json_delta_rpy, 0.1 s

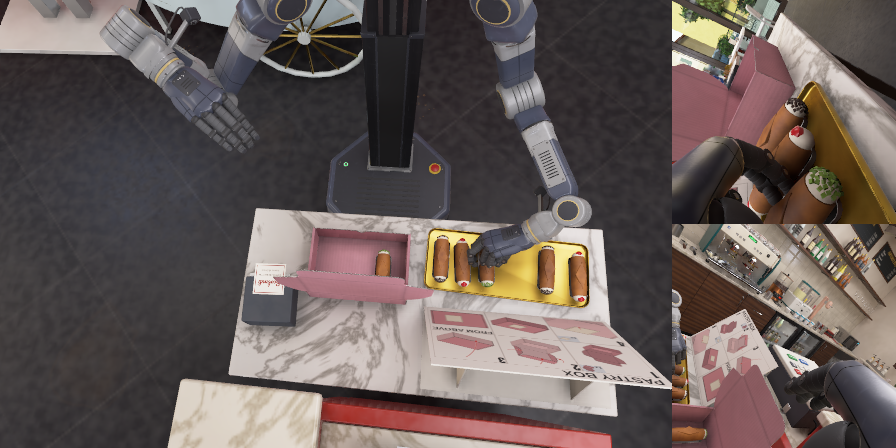R 360 -270 431, 24 35 -91, 52 74 42, 96, tips 15 -12 123, 21 106 124, 4 106 125, -13 107 122, -28 104 102. L 469 266 27, 43 -15 -89, -1 99 -17, 42, tips 15 -18 124, 24 -75 126, 6 -75 125, -10 -40 66, -21 -39 59. Base. Camera 796 39 1195, -32 -12 -94, -10 99 -10

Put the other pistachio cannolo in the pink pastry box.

{"left": {"grip": 0.38, "thumb": {"thumb_x": -0.1, "thumb_y": -3.9, "thumb_z": 0.0}, "index": {"index_x": 0.0, "index_y": 5.1, "index_z": 0.0}, "middle": {"middle_x": -0.1, "middle_y": 4.2, "middle_z": -0.1}}}
